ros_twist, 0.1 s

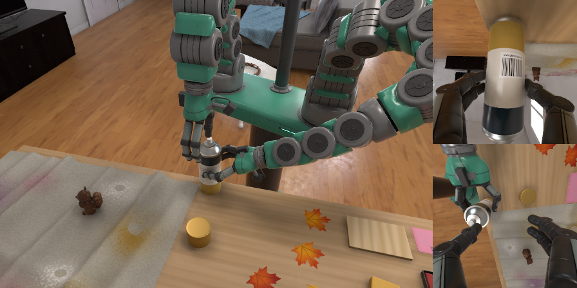R 551 47 1000, 1 1 -100, 97 26 1, 78, tips 0 -48 145, 12 47 146, -12 47 146. L 479 27 860, 23 -85 -47, 97 26 0, 59, tips 0 38 145, 12 -38 146, -12 -37 146. Camera 987 387 1452, -64 -43 -63, -56 83 0

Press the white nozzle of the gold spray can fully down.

right_twist: {linear: {x: -0.068, y: -0.040, z: -0.009}, angular: {x: 0.00, y: 0.00, z: 0.00}}
right_gripper: {position: 0.078}
right_thumb: {thumb_x: 0.000, thumb_y: 0.000, thumb_z: 0.000}
right_index: {index_x: 0.000, index_y: 0.000, index_z: 0.000}
right_middle: {middle_x: 0.000, middle_y: 0.000, middle_z: 0.000}
left_twist: {linear: {x: 0.000, y: 0.001, z: 0.000}, angular: {x: 0.00, y: 0.00, z: 0.00}}
left_gripper: {position: 0.044}
left_thumb: {thumb_x: 0.000, thumb_y: 0.000, thumb_z: 0.000}
left_index: {index_x: 0.000, index_y: 0.000, index_z: 0.000}
left_middle: {middle_x: 0.000, middle_y: 0.000, middle_z: 0.000}
